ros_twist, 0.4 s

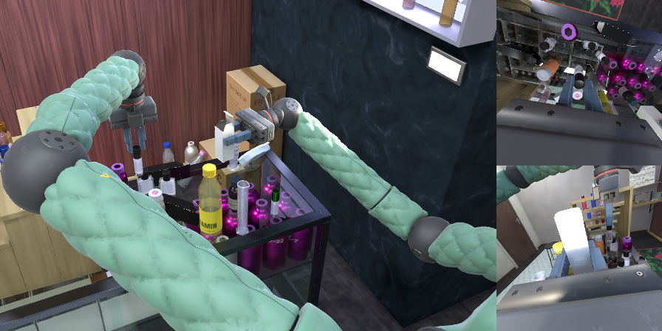R 887 91 219, -17 98 1, 98 17 0, 34. L 961 300 206, 0 0 -100, -3 -100 0, 20. Base. Camera -106 534 916, 72 -37 -59, -45 -89 2

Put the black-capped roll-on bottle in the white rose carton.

right_twist: {linear: {x: 0.000, y: 0.000, z: 0.000}, angular: {x: 0.00, y: 0.00, z: 0.00}}
right_gripper: {position: 0.029}
left_twist: {linear: {x: -0.095, y: -0.170, z: 0.167}, angular: {x: 0.00, y: 0.00, z: 0.23}}
left_gripper: {position: 0.014}
cmd_vel: {linear: {x: 0.000, y: 0.000}, angular: {z: 0.000}}
